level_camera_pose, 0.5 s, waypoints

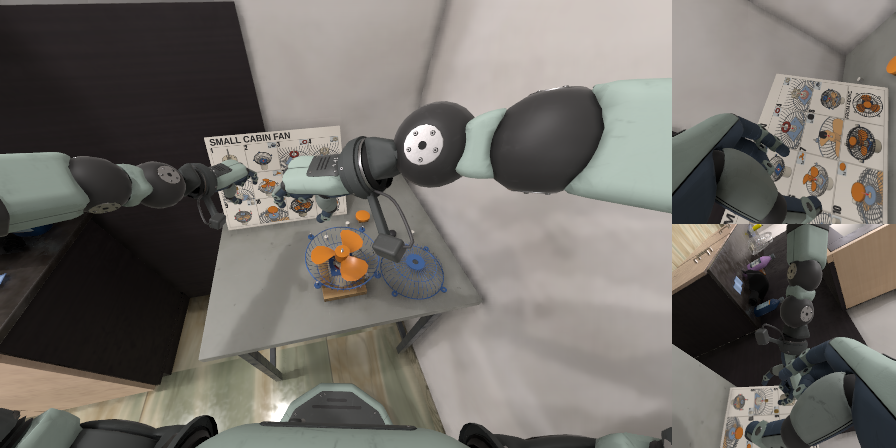R -52 238 238, -25 92 29, -93 -31 18, 32, tips 13 8 104, 13 70 106, 5 37 62, -8 34 55. L -213 349 415, 0 91 41, -52 35 -78, 31, tips 13 -9 104, 13 -69 105, 5 -37 62, -8 -34 56. Base. Camera 600, 0 75 66, 100 0 0
R487559310475592529407469518032t500500500i500500500m500500500r500500500 L447587354500591541448535422031t500500500i500500500m500500500r500500500 B500500500

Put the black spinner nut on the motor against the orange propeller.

R487559310475592529407469518048t500489500i504512500m499511528 Lt499501500
